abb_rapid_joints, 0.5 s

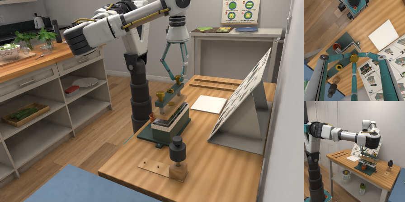R joints 77 72 -61 108 -90 106 -166, 432 -342 207, 0 -1 -100, 94 35 0, 27, tips 0 -20 199, 17 10 199, -18 10 200. Torso joints 414. Base. Camera 786 -1133 539, -47 76 -44, 87 49 -8
MoveAbsJ [76.7,71.8,-61.3,108.1,-89.9,106.3,-165.5], vmax, fine, tool0;
g_MoveTo 27.5;
Set_thumb [0.0,-20.4,199.3];
Set_index [17.1,10.0,199.4];
Set_middle [-17.6,10.0,199.7];
Set_torso [414.3];
Set_base [0.0,0.0,0.0];

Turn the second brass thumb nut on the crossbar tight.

MoveAbsJ [76.2,71.9,-60.7,108.4,-90.2,106.3,-133.0], vmax, fine, tool0;
g_MoveTo 9.6;
Set_thumb [0.0,-10.8,196.3];
Set_index [5.5,3.2,194.7];
Set_middle [-4.4,2.0,195.2];
Set_base [0.0,-0.1,0.0];
